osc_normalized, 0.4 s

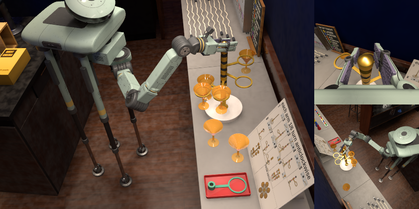R 832 8 1280, 67 68 -31, 71 -70 0, 40. Base. Camera 1136 -1261 2209, -36 62 -70, 91 39 -12

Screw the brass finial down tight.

[-0.148, -0.087, 0.001, 0.000, 0.000, 0.000, 0.33, 0.000, 0.000, 0.000]
